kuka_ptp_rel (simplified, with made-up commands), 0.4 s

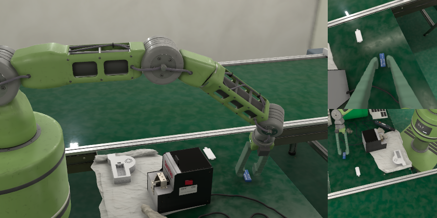R joints 40 81 47 34 55 74, 744 -374 41, 32 33 -89, 71 -70 0, 35. Torso joints 66. Camera -367 -960 914, 66 59 -46, 67 -74 1

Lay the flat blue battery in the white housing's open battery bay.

PTP_REL {A1 0.09, A2 2.75, A3 -2.83, A4 -0.09, A5 0.15, A6 0.01}
